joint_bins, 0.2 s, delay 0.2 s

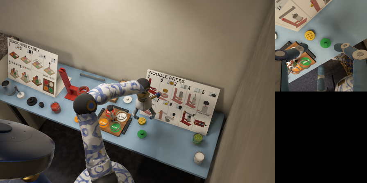R joints -31 39 -62 104 39 62 127, 494 -111 929, 0 0 -100, -99 -12 0, 67, tips 0 -42 147, 36 21 147, -36 21 147. Torso joints 495. Base. Camera -314 -253 2195, 60 13 -79, 14 -99 -5

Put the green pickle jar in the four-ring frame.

155 133 134 120 130 129 109 121 128 128 128 128 128 128 128 128 128 128 128 128 128
